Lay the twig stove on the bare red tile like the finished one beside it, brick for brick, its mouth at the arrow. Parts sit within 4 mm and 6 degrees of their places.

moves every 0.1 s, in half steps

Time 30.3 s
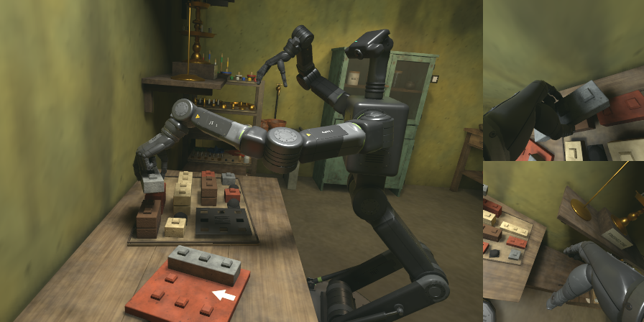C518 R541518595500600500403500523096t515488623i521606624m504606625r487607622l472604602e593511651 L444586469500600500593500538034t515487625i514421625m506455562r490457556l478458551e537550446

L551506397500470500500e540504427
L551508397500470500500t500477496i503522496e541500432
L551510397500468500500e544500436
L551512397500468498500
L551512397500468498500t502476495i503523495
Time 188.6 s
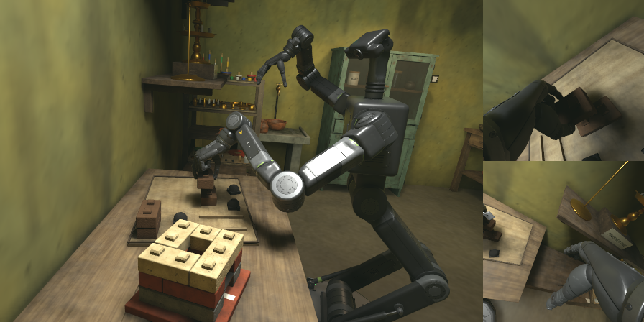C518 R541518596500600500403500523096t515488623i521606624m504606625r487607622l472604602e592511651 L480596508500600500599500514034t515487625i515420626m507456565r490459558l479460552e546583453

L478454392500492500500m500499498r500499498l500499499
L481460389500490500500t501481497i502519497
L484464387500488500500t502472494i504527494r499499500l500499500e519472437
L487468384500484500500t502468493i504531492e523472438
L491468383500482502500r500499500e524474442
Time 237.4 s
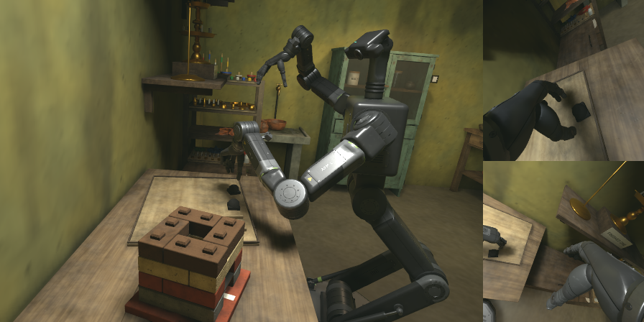C518 R541518596500600500403500524096t515488623i521606624m504606625r487607622l472604602e593511651 L507604539500600500541500409064t515493624i524414625m506414625r490460566l479461559e549590455

L510518527
L506510512500502500500
hold
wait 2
Li499499500m500501500
Lt500505501i498494501m499511498
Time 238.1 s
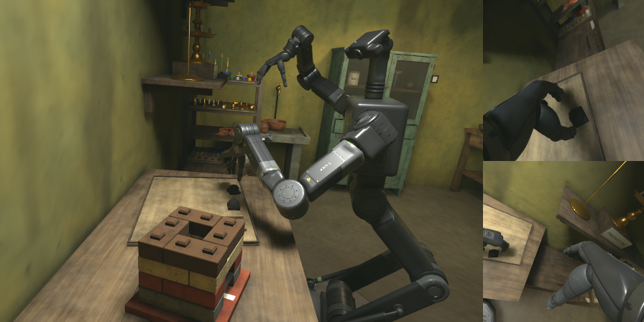C518 R541518596500600500403500524096t515488623i521606624m504606625r487607622l472604602e593511651 L508606541500600500540500408064t515493624i524414625m506414625r490460566l479461559e549591457

Lt500511501i495487501m498532481
Lt500516499i493484499m499538463
Lt500514498i493488497m501527459
Li496494498
hold
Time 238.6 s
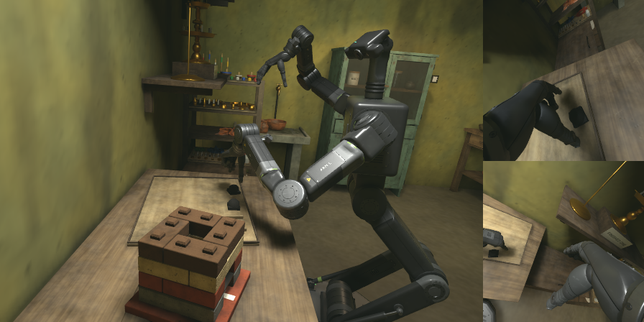C518 R541518596500600500403500524096t515488623i521606624m504606625r487607622l472604602e593511651 L508606541500600500540500408071t515512623i515395624m506456581r490460566l479461559e549591457

Lm501501494
Lm500500495
L500514498t500490501i500505501m500500497
L499544496502500500500t500484501i500510501
L499562496t500485501i500512501
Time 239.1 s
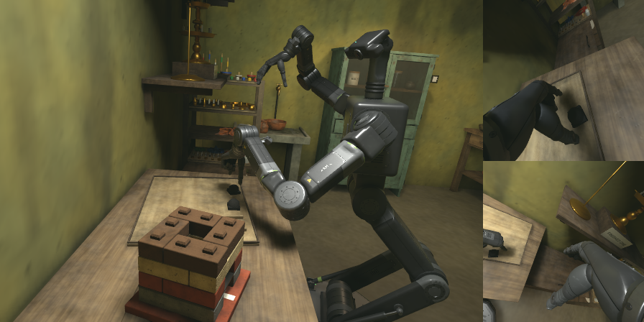C518 R541518596500600500403500524096t515488623i521606624m504606625r487607622l472604602e593511651 L508610541500600500540500408059t515503624i515401626m506457574r490460566l479461559e551593457

L500558498t500488500i500509499
L502542500i500510499
L502530500t500493500i500505500
L502518499i500506500
L502510499t500495500i500505500m500500499
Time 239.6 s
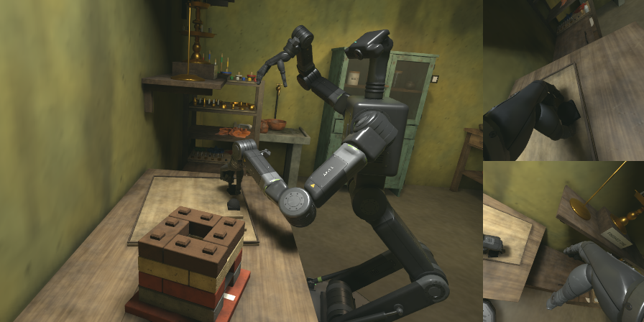C518 R541518596500600500403500524096t515488623i521606624m504606625r487607622l472604602e593511651 L507621541500600500540500408038t515489624i515415625m506457574r490460566l479461559e555596456

L502504499t501486499i501515499m500500497r500500498l500500498
Lt500498500i500504500m501500500r501500500l500501500
Lt500504500i500497500m500500501r500500501l500500501
Lt499508500i499493500
Lt500504500i500496500
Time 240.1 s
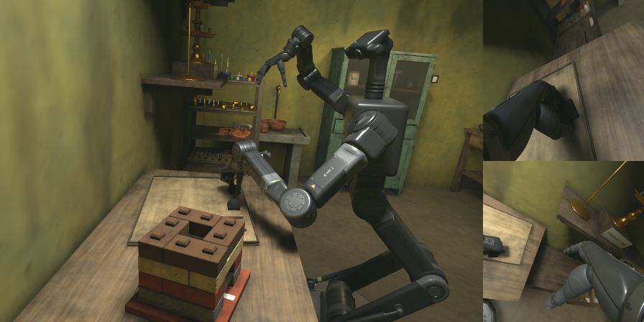C518 R541518596500600500403500524096t515488623i521606624m504606625r487607622l472604602e593511651 L507622541500600500540500408034t515487624i515419625m506457574r490460566l479461560e555597456

Lt500497500i500503500
Lt500490500i500510500
L500500500t500494500i500504500
Lt502480497i502517497m500500498r500500498l500500498
Lt501493499i501509499m500500499r500500499l500500499
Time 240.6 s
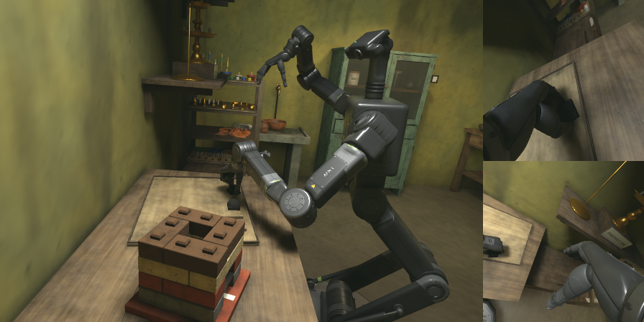C518 R541518596500600500403500524096t515488623i521606624m504606625r487607622l472604602e593511651 L507622541500600500540500408025t515480624i515425625m506457574r490460566l478461559e555597456

Lt502476494i503525494m500500498r500500498l501500498
L502498499t504461485i505540484m500500497r500500497l501499497
L502496499t505456482i506543481
L502492499t505455481i506544480m500500497r500500497l501500498
L502482499t504457482i505543481m500500497r500500497l500500498
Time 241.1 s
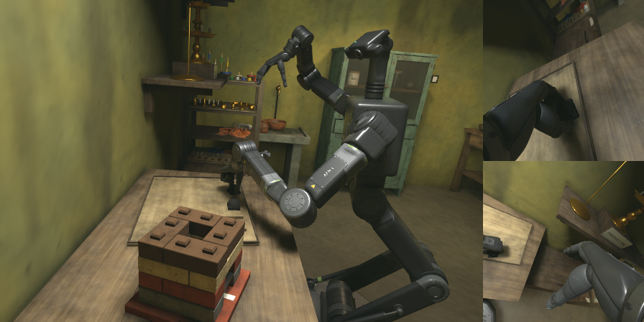C518 R541518596500600500403500524096t515488623i521606624m504606625r487607622l472604602e593511651 L507622541500600500540500408022t515478624i515427625m506456570r490460562l479460556e555597456

L499468496t504461485i506540484m500500497l500500498
L495452485500498500500t503466488i505536487m500500497r500499497l500500498
L490438471500496500500t503470490i504531490m500500497l500499498
L483426449500492500500t502474492i504527492m500500497r500499497l500499498
L477426429500490500500t502477494i503524494m500499498l500499498
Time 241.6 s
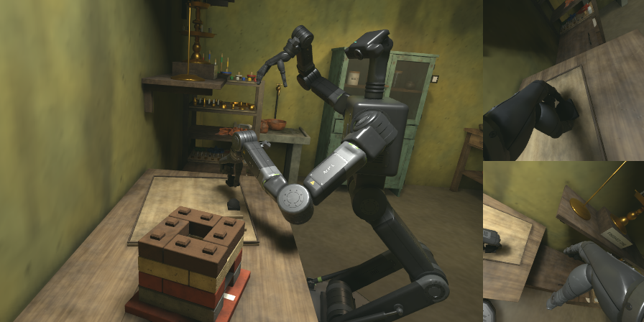C518 R541518596500600500403500524096t515488623i521606624m504606625r487607622l472604602e593511651 L505610536500600500542500409023t515479624i514427625m506456565r490459558l478459552e552592452

L471430411500488500500t502479495i504522495m500499498r500499498
L471438403500486500500i503522495l500499499
L471444397500484500500t502477494i503524494r500498499
L471450393500484500500t502473493i502526492
L474456391498484500500t503470491i503529490e521472445
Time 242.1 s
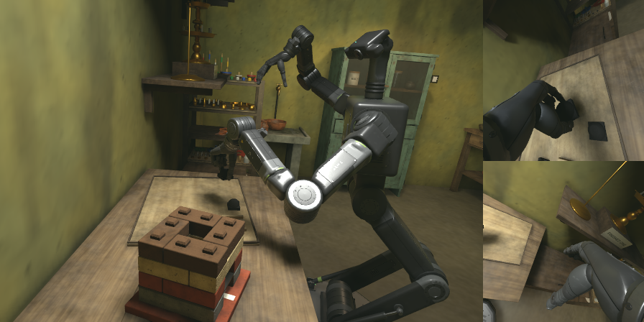C518 R541518596500600500403500524096t515488623i521606624m504606625r487607622l472604602e593511651 L498595511500600501553501415024t515480624i516427625m506455563r490457556l478458551e554583438

L474458389498482500500t503469491i503531490
L479462388500482500500i504530490
L481466389500482500500
L483468387500482500500t503471491i505528491
L485468386498482500500t503472492i505527492
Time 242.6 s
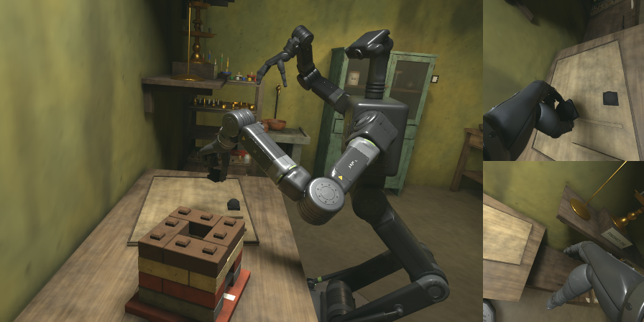C518 R541518596500600500403500524096t515488623i521606624m504606625r487607622l472604602e593511651 L492586483500600501566501425024t515480624i514427625m506455563r490457556l478458551e561575424

L488470384498482500500t502473492i504526492
L490472385498484500500
L492474385500484500500
L496476384500482500500
L498478383500482500500
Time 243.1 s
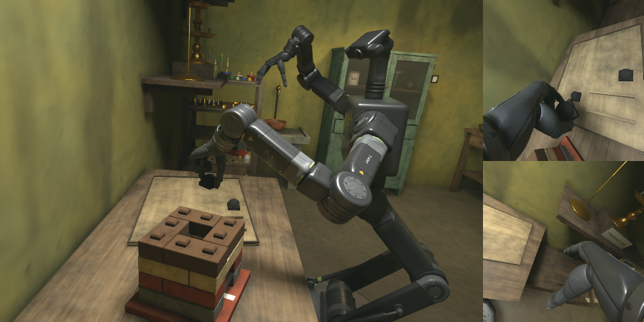C518 R541518596500600500403500524096t515488623i521606624m504606625r487607622l472604602e593511651 L489580453500600501577501436024t515480624i514427625m506455563r490457556l478458551e570567413

L502478385498482500500
L504480384498482500500t501474493
L506480384498482500500
L509482383498482500500
L511484383500482500500
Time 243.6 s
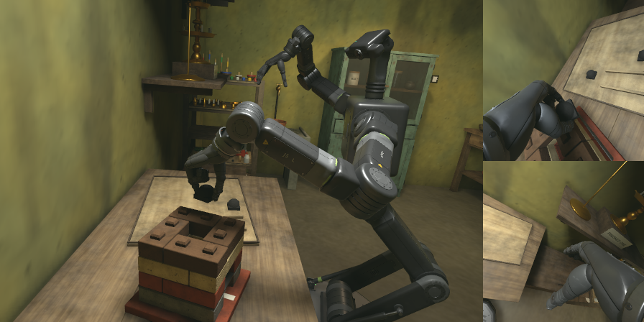C518 R541518596500600500403500524096t515488623i521606624m504606625r487607622l472604602e593511651 L490575423500600500586500448024t515480624i514427625m506455563r490457556l478458551e579559406

L515488382500482500500
L517488383498482500500i504525493
L520490388498482500500
L521492392498484500500
L519498408498486500500
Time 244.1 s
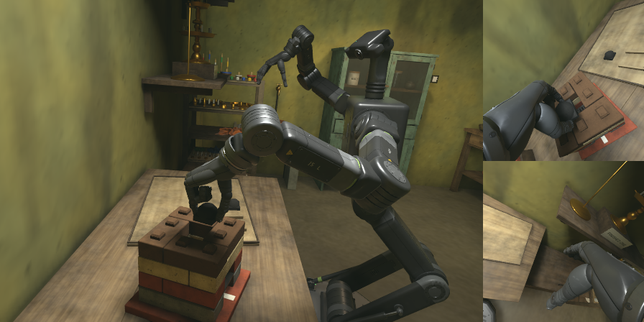C518 R541518596500600500403500524096t515488623i521606624m504606625r487607622l472604602e593512651 L494574393500600501593500462024t515480624i514427625m506455563r490457556l478458551e582554404

L518500424498488500500
L512506447498492500500
L510508467498494500500
L505504487
hold
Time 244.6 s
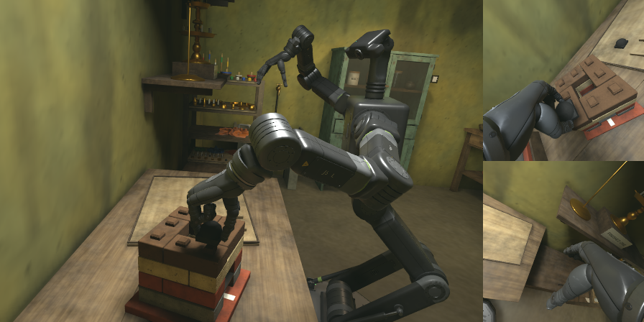C518 R541518596500600500403500524096t515488623i521606624m504606625r487607622l472604602e593512651 L496575380500600500595500469024t515480624i514427625m506455563r490457556l478458551e583552403

Lt501475493
hold
hold
L501498502
hold
L501498506
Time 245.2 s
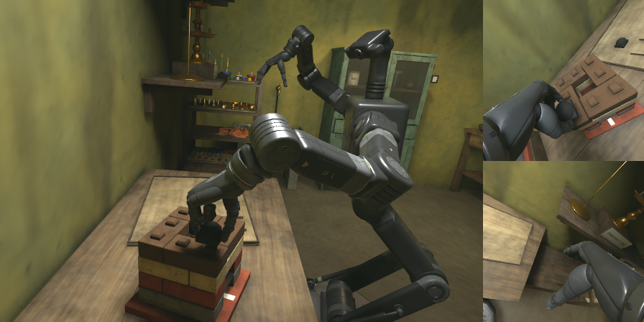C518 R541518596500600500403500524096t515488623i521606624m504606625r487607622l472604602e593512651 L496575380500600500595500469024t514480624i514427625m506455563r490457556l478458551e583552403

hold
hold
hold
L501510504501500502500
L499522506
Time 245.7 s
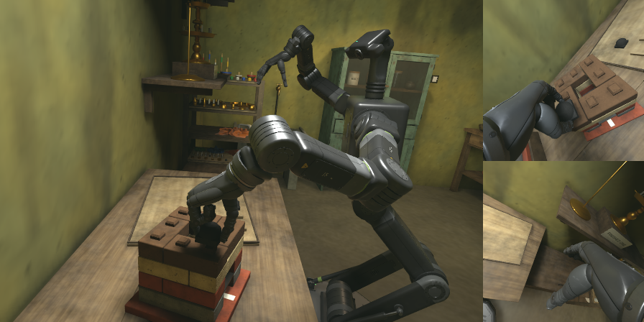C518 R541518596500600500403500524096t515488623i521606624m504606625r487607622l472604602e593512651 L496577381500600501595501469024t514480624i514427625m506455563r490457556l478458551e583553403

L499528506502502500500
L500522502
L501516502500500500500
L501512502
L501508502
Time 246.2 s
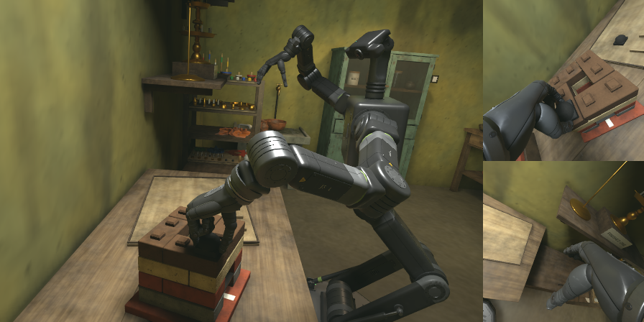C518 R541518596500600500403500524096t515488623i521606624m504606625r487607622l472604602e593512651 L496582381500600501595501468024t514480624i514427625m506455563r490457556l478458551e583557404

L501504502
hold
Lt502473493i505526493
hold
hold
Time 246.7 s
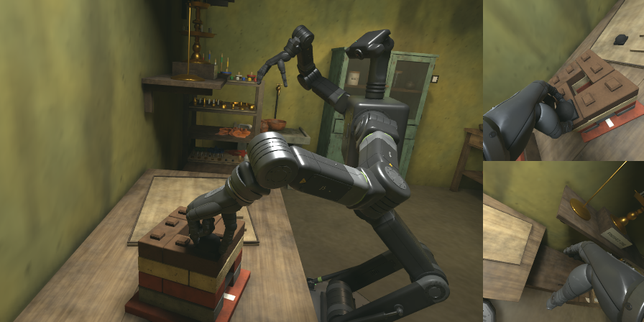C518 R541518596500600500403500524096t515488623i521606624m504606625r487607622l472604602e593512651 L496582381499600501595501468024t513480624i517427625m506455563r490457556l478458551e583557404

Lt503472492i503527491
Lt501486497i500514497
Lt501500500i499500500
L501498502t500501500i500499500
Lt501501500i501498500
L500492502t500501500i500498500
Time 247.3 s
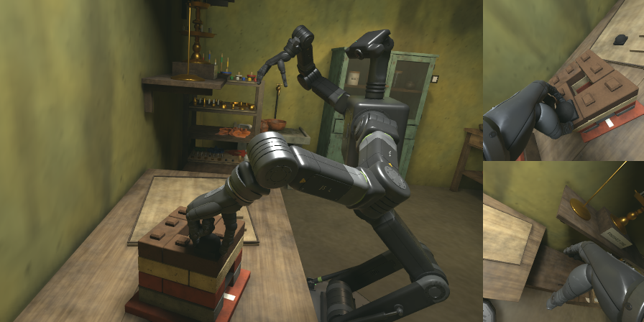C518 R541518596500600500403500524096t515488623i521606624m504606625r487607622l472604602e593512651 L496582381500600501595501468027t513482624i516425625m506455563r490457556l478458551e583557404

L499482504t500502500i500498500
L496466516500498500500t501509500i500492500m500501504r500502504l501502503
L492452533500496500500i499493500m500502507l500501503
L485450556500492500500t501505500m500502507r500502507l501502505
L475458582500490500500t501501500m500500506r500500504
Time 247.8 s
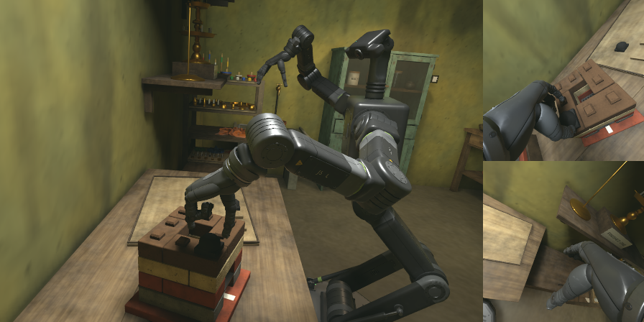C518 R541518596500600500403500524096t515488623i521606624m504606625r487607622l472604602e593512651 L494575387500600501596500471038t514491624i515417625m506458569r490459560l478460554e583554404

L468474601500486500500t501499500m500499505r500500504l500500502
L466488611500486500500l500500502
L465500615500484500500r500500502
L463508615500484500500r500500502l500500502
L463516615500484500500r500501501
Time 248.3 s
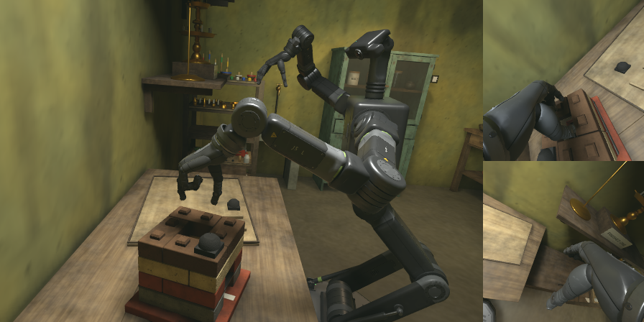C518 R541518596500600500403500524096t515488623i521606624m504606625r487607622l472604602e593511651 L485573414501600500599499483038t515490624i515417625m506457574r490459565l478460558e579555405

L463522615502486500500r500501501l500500501
L464526613501486502500
L467530609500486502500l501501501
L467536607500486500500
L467540605500486500500
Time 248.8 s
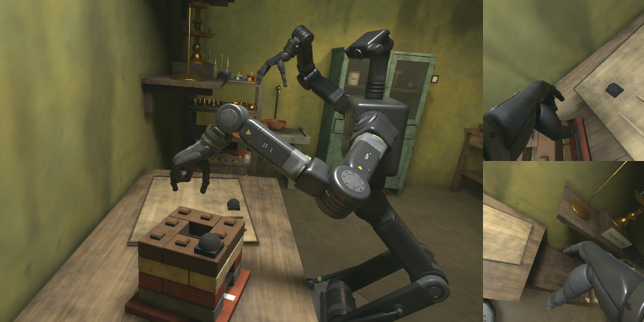C518 R541518596500600500403500524096t515488623i521606624m504606625r487607622l472604602e593511651 L476580442500600500600500496038t515490624i515417625m506457574r490460566l479461560e566565415

L467548605500486500500
L470554602500486500500
L472562596500486500500
L473568588500488500500
L479572571500490502500
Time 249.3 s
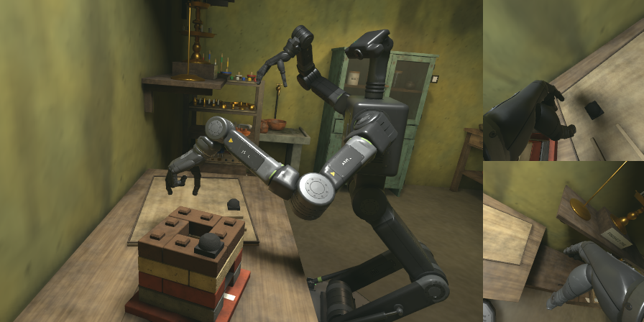C518 R541518596500600500403500524096t515488623i521606624m504606625r487607622l472604602e593511651 L468595467501600500600499508038t515490624i515417625m506457574r490460566l479461560e555576431

L488570553500494502500
L494562534500496500500
L496548518
L501532506
hold
